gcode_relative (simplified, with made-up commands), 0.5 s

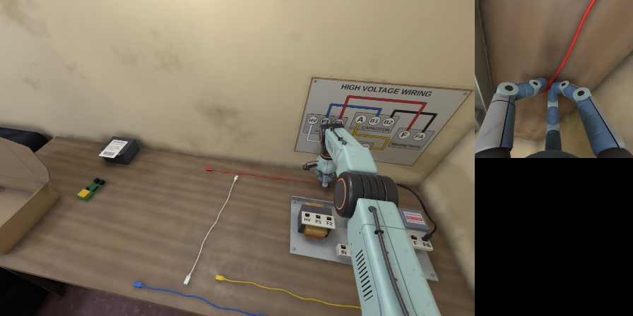R 675 -128 19, -4 -17 -98, 96 -29 1, 4, tips 0 -21 145, 3 1 145, -6 1 147. Base. Head 3 44. Camera 54 214 744, 72 4 -70, 5 -100 0

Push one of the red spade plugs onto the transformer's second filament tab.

G91 G1 X0.0 Y0.1 Z32.3 A0.0 B0.0 C0.0 S33.7
M100 (thumb) 0.0 -9.8 10.6
M100 (index) 7.1 4.6 20.2
M100 (middle) -7.8 4.2 20.3
